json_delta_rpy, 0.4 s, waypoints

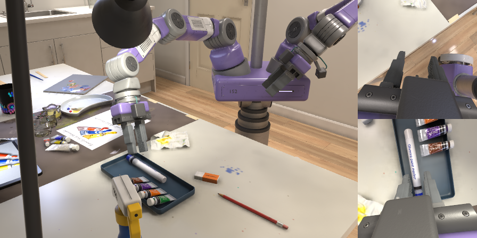R 657 -430 56, 46 20 -86, 69 -69 21, 25. L 470 -53 160, 0 -67 -74, -100 0 0, 45. Camera 1417 -284 489, -91 -4 -41, -4 100 -2

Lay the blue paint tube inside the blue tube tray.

{"right": {"position": {"x": -23.8, "y": -37.1, "z": 29.0}, "rotation": {"roll": 5.3, "pitch": 0.6, "yaw": -24.3}}, "left": {"position": {"x": 0.1, "y": 0.0, "z": -0.1}}}
